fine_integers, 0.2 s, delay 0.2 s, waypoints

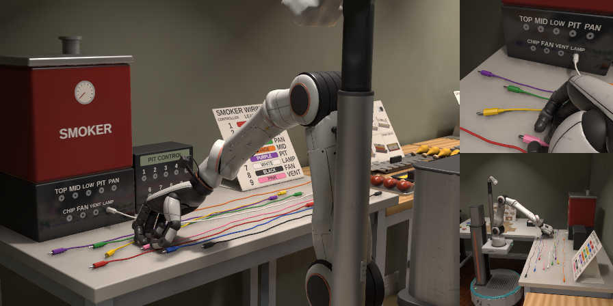R 615 45 1, -9 51 -85, 100 5 -7, 6, tips 24 47 155, 25 87 157, 9 62 105, -14 57 94, -31 56 85. Base. Camera -614 939 522, 71 -68 -18, -69 -72 0
61488,4495,56,-18596,-19099,-4428,577,2408,4721,15475,2529,8669,15677,904,6186,10489,-1444,5722,9358,-3076,5578,8465,0,0,0

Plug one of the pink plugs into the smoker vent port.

61491,4581,-316,-18719,-19020,-4489,560,2410,4729,15476,2497,8659,15656,898,6200,10449,-1450,5800,9360,-3042,5581,8481,-9,70,2
